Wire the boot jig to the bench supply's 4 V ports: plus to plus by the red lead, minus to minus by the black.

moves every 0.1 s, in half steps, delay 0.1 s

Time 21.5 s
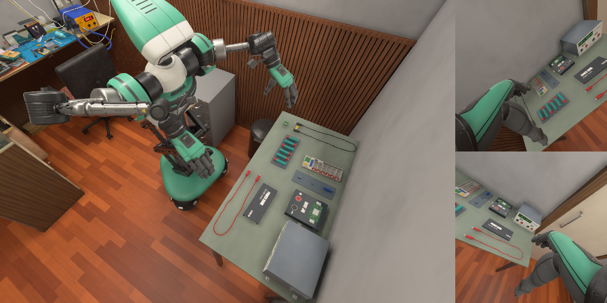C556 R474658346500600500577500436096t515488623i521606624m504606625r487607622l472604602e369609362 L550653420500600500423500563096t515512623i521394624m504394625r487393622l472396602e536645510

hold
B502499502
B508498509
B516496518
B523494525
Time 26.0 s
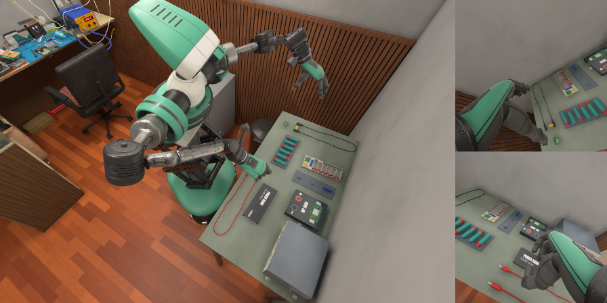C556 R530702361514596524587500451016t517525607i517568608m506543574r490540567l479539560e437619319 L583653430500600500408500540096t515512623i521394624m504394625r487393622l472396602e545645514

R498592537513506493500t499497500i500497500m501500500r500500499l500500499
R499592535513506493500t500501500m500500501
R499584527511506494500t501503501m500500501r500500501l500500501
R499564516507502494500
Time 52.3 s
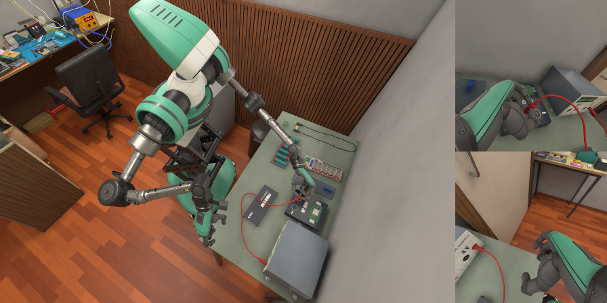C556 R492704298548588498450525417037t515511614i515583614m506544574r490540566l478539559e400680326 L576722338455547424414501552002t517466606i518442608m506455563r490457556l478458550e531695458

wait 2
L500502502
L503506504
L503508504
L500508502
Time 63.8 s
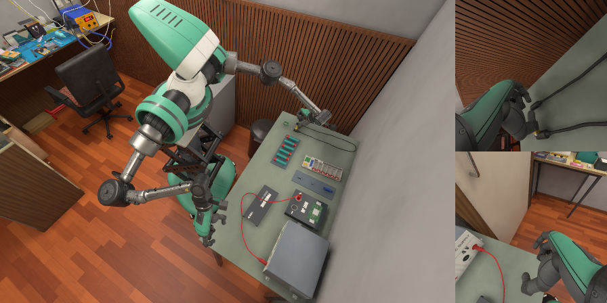C556 R491704298548587498450526417037t515511614i515583614m506544574r490540566l478539559e400680326 L598733456455589512473500404008t515469604i518435608m507457574r490460566l478461560e550664476

Lt505503504
L495524505t506504504
Lt507505505
hold
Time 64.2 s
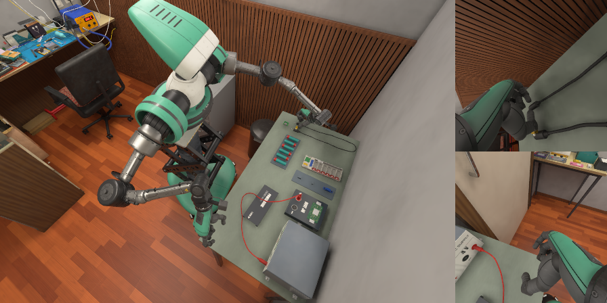C556 R491704298548588498450526417037t515511614i515583614m506544574r490540566l478539559e400680326 L598736457454588511474499404010t519471606i518435608m507457574r490460566l478461560e550665476

hold
Lt499498501i500503500
Lt497495500i500505500
L498504500i501505500
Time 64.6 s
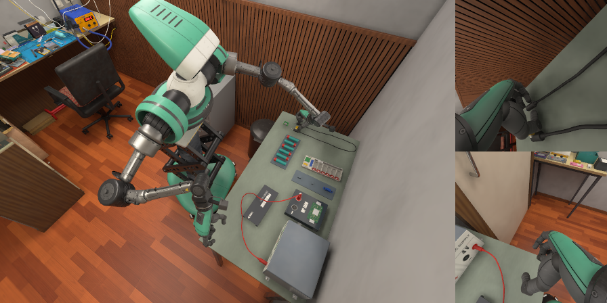C556 R491704298548588498450526417037t515511614i515583614m506544574r490540566l478539559e400680326 L598736457455588512473500404009t521470607i518437608m507457574r490460566l478461560e549665476

Li500505500
Lt498497500i501505500
Lt498497500i500505500
Lt498499499i500502498
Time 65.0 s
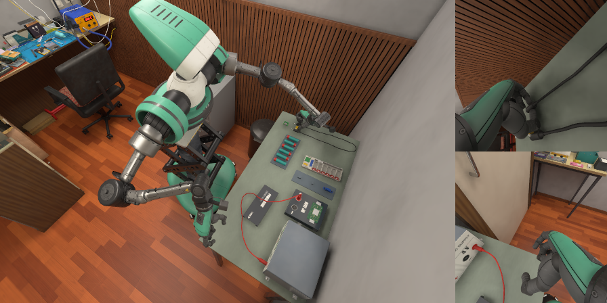C556 R492704298548588498450526417037t515511614i515583614m506544574r490540566l478539559e400680325 L598736456455588513473500404004t520468607i518442609m507457574r490460566l478461560e549665475

Lt499494497i501506496m500500498r500500498l501500498
Lt499490495i502509494m500500497r500500497
Lt499490495i502510494m500500497r500500497l501500497
L496498503t499489496i502512494m500500497r500500497
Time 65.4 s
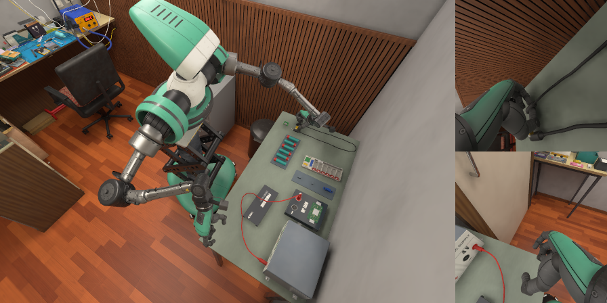C556 R492704298548588498450526417037t515511614i515583614m506544574r490540566l478539559e400680326 L598737457455588513473500404002t520466605i518443608m507457572r490460564l479461558e549665475

L498488502m500500497r500500497l501500497
L498474502m500500497r500500497
L498450500t498489495m500500497r500500497l500500498
L498430500m500500497r500499497l500500498
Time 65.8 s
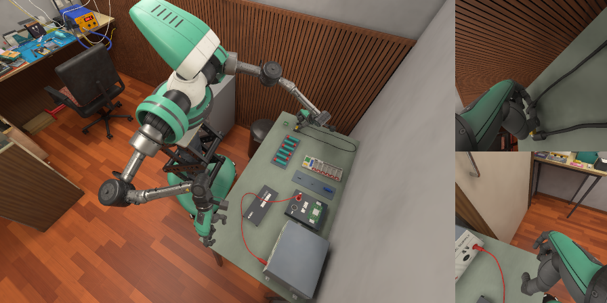C556 R492704298548588498450525417037t515511614i515583614m506544574r490540566l478539559e400680326 L598733457455588513473500404001t520466606i518443609m507457568r490460560l479461555e550662478

L500420500t499493497i502509495m500500497l500499498e506448519
L500420500t500495497i502508495m500500497r500499498l500499498e504434509
L500418500t500496498i501506496m500499498r500499498e499428504
L500418500l500499499e496430499
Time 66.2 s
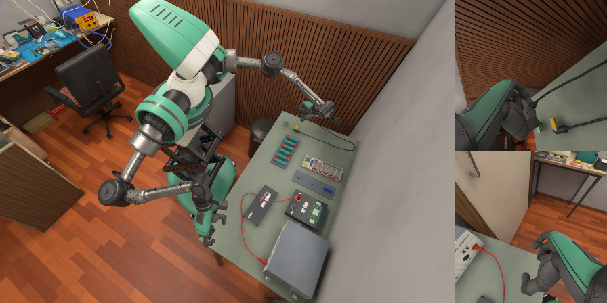C556 R492704298548588498450525417037t515511614i515583614m506544574r490540566l478539559e400680326 L598716457455588513473500404001t519466606i519443609m507456564r490459557l479460552e551649481

L500420500m500499499r499499499e491432496
L500422500r499498499l500499499e490438492
L500436500e488448492
L500454500e492466491
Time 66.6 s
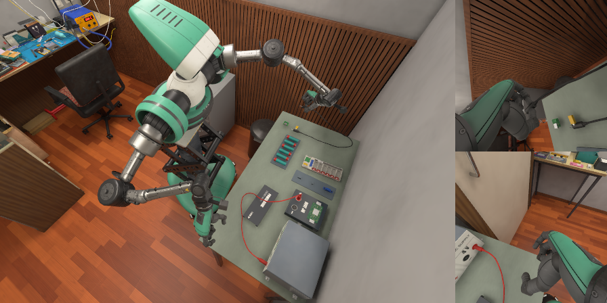C556 R492704298548588498450525417037t515511614i515583614m506544574r490540566l478539559e400680326 L598699457455588513473500404002t519466606i518443609m507455563r490457556l478459551e549636480

L500474500e495482495
L500488500
hold
hold
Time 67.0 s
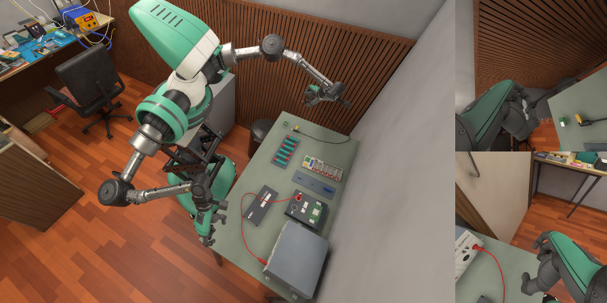C556 R492704298548588498450525417037t515511614i515583614m506544574r490540566l478539559e400680325 L598694457455588513473500404002t519466606i518443609m507455563r490457556l478459551e549633479

hold
hold
B500499497
B500498489
B500495477
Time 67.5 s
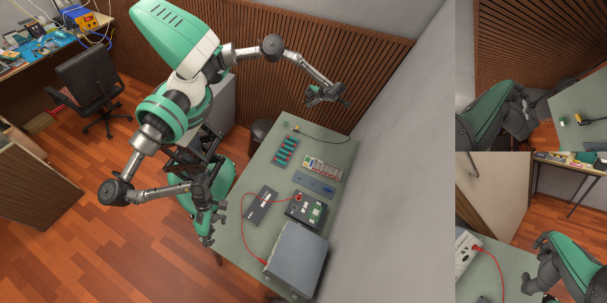C556 R490704297548588497449525418037t515511614i515583614m506544574r490540566l478539559e398680326 L598694455455588513472500404002t519466606i518443609m507455563r490457556l478459551e549633477

B500493465
B500490454
B500488444
B500487436
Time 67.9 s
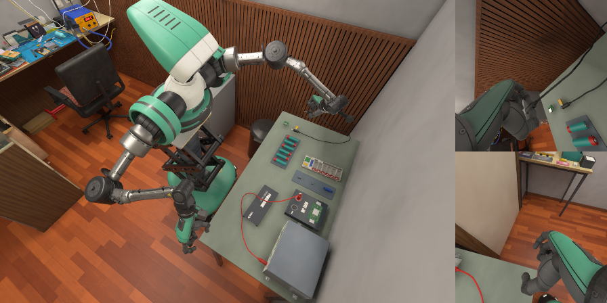C556 R468704288547588491438525425037t515511614i515583614m506544574r490540566l478539559e381680329 L597694430457588519459500409002t519466606i518443609m507455563r490457556l478459551e551633459

B500486430
Lt500497499 B500485426
B500484424
B499484424
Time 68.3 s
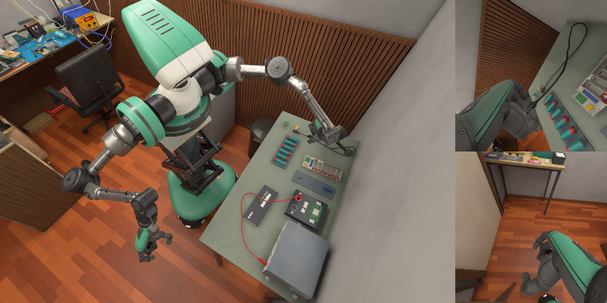C556 R432704281544588481423525441037t515511614i515583614m506544574r490540566l478539559e356680340 L588694391462588528440500420002t519466606i518443609m507455563r490457556l478459551e550633429

B499485426
B500486430
B500487435
B500488443
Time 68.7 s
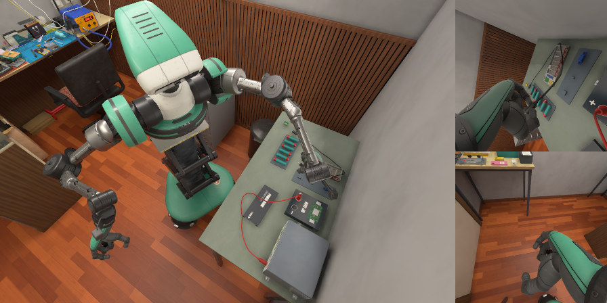C556 R395704281539588472413526459037t515511614i515583614m506544574r490540566l478539559e333680355 L571694356469588536424500435002t519467606i518443608m507455563r490457556l478459551e542633401

B500490453
B500493464
B500495475
B500497487
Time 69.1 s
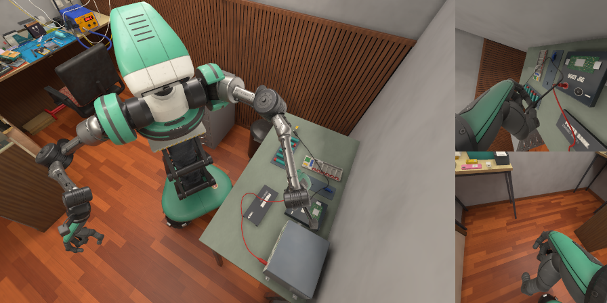C556 R375704285536588467409526469037t515511614i515583614m506544574r490540566l478539559e323680366 L559694338474588539417501444002t519467607i518443608m507455563r490457556l478459551e536633387

hold
hold
hold
hold
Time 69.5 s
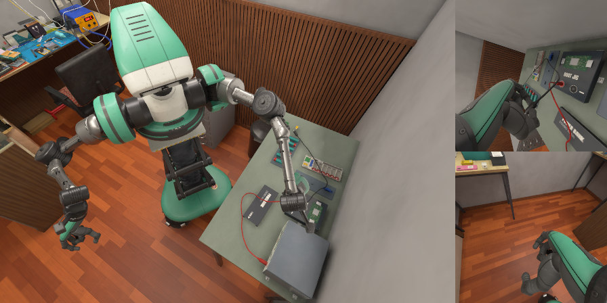C556 R374704285535588467408525470037t515511614i515583614m506544574r490540566l478539559e322680366 L559694337474588539417500444002t519467607i518443608m507455563r490457556l478459551e535633386

hold
hold
L502500502494498493500
L507500503487496486500
L511498504479496480500
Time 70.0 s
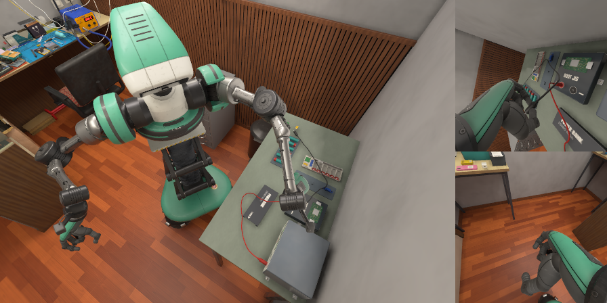C556 R374704285535588467408526470037t515511614i515583614m506544574r490540566l478539559e322680366 L559695337478591535418502443002t519467607i518443608m507455563r490457556l478459551e537632388

L513500505474496475500
L513500505474498473500
L513500505474500473500
L513500505472504475500e519476541
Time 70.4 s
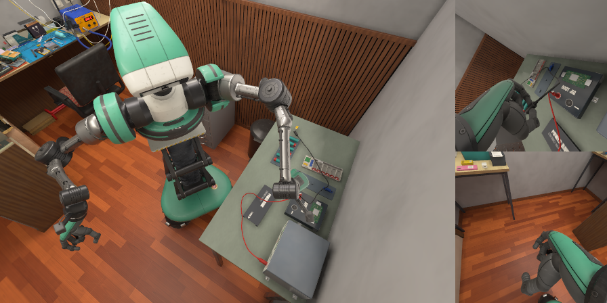C556 R374704285535588467408526470037t515511614i515583614m506544574r490540566l478539559e322680366 L563695338496599516420507441002t519467607i518443608m507455563r490457556l478459551e542627397

L514502507472506475500
L514502509472508475500e527496550
L515504511473512477500e536516556
L517504511471516479500e537522560
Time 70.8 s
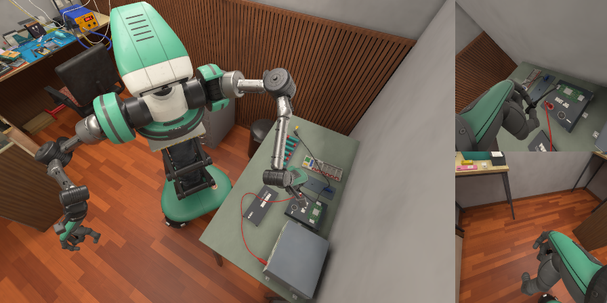C556 R374704285535588467408526470037t515511614i515583614m506544574r490540566l478539559e322680366 L567696339515599495417510445002t519467607i518443608m507455563r490457556l478459551e548626407

L517504511472518481500t500496498i501507495e534522562
L517502511472518483500i501506496e535534568
L515502511472520483500e533546569
L517504513470520486500i501507496e530554573
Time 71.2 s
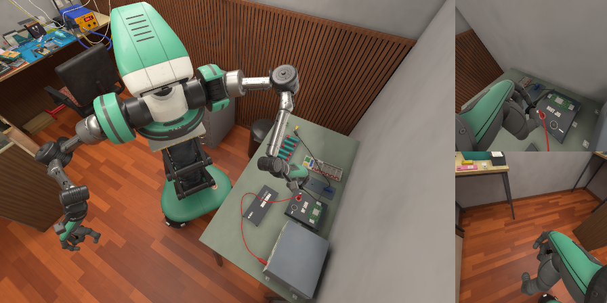C556 R374704285535588467408526470037t515511614i515583614m506544574r490540566l478539559e322680366 L571696340525592471411510455002t520467606i518443608m507455563r490457556l478459551e555633422

L517508513471520488500e524556577
Re500502500 L519504512469520488500i501506496e516550578
L519506510467518489500i501507496e507548574
L518504508465510489500i501506496e503540565
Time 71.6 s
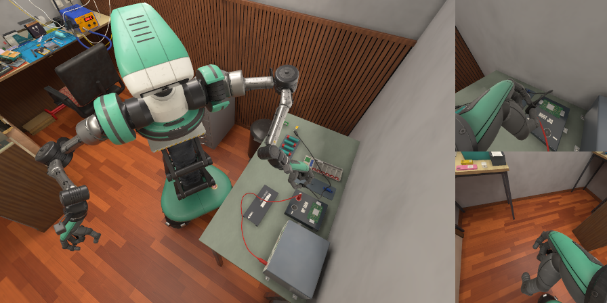C556 R374704285535588467408526470037t515511614i515583614m506544574r490540566l478539559e322680366 L575697341527580447406508466002t520467606i518443608m507455563r490457556l478459551e559644438

L516506509465502489500t500495498i502507496
L513506503465492491500t499496498i501506496
L508506498470484492500e501520494
L503506495478480492500e503514475
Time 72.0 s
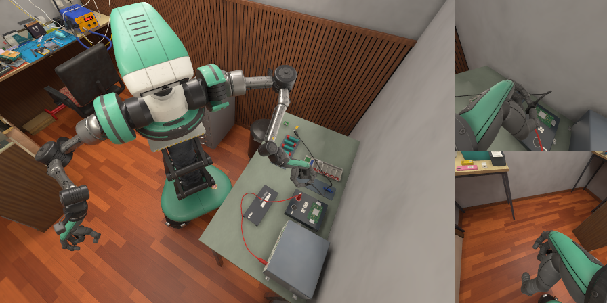C556 R374704285535588467408525470037t515511614i515583614m506544574r490540566l478539559e322680366 L578698341535563430409506460002t520467606i518443608m507455563r490457556l478459551e559650443

L501504496484478493500e502522469
L501502494487480495500e501542473
L499502494487478495500e497564474
L499504494489474494500e494576471
